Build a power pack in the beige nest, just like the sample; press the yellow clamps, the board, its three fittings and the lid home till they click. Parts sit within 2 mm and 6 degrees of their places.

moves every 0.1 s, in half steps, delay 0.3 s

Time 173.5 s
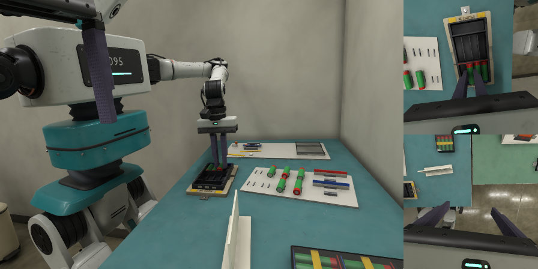C513 R462509315500600500454500411128e387434308 L513574440501600501405500532017e521488512

hold
hold
L500486500
L504472499
L526462491500502500500
L553458483500506500500
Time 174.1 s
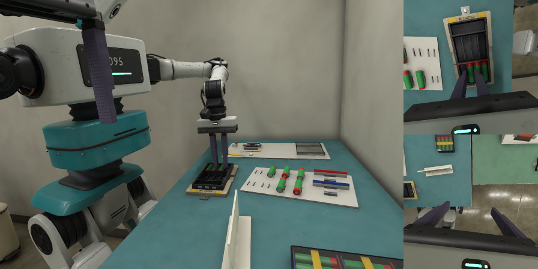C513 R462509315500600500454500411128e387434308 L513573440501600501405500531022e521488512

L581468477500508502500
L600484471500510502509
L609498468500512500500
L607510468500512498500
L592518471498512498500
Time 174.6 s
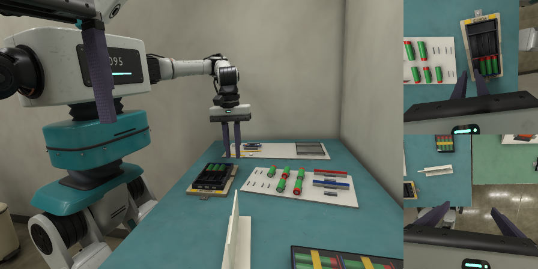C513 R462509315500600500454500411128e387434308 L527564436500600500407500536022e522484511

L576524478498510498500e514506462
L552528487498508498500e511504470
L528526492498506498500e506506481
L513516497500504498500e501510494
L504510499e500506498
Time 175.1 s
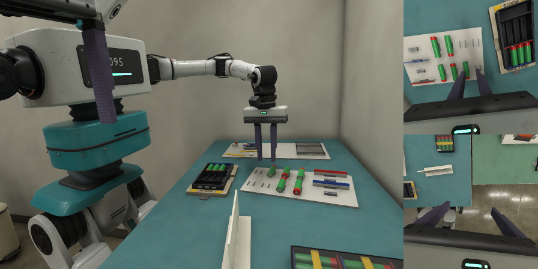C513 R462509315500600500454500411128e387434308 L552568429499600500411499545031e527486499

hold
L500502500
hold
hold
L498510498
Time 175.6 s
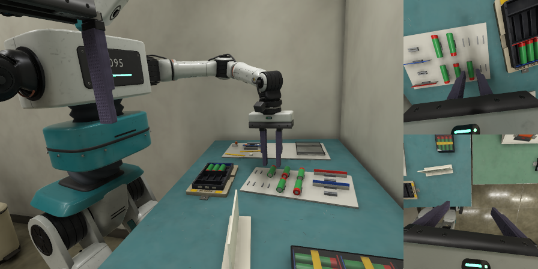C513 R462509315500600500454500411128e387435308 L554571428500600500412500548031e528487496

L497520497
L498522498
L500518498
L500512500
L500508500500500500480
hold
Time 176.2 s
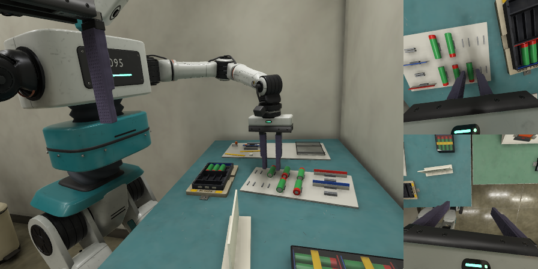C513 R462509315500600500454500411128e387435308 L554575428500600500412500547031e528489496

hold
hold
hold
hold
L500494500
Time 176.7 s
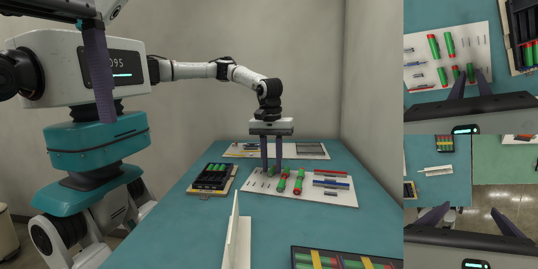C513 R462509315500600500454500411128e387435308 L554577427500600500412500547021e528489495

L500474500
L498454500500504500500
L489454504500528500500
L480464508500556500500
L465474511500582500500
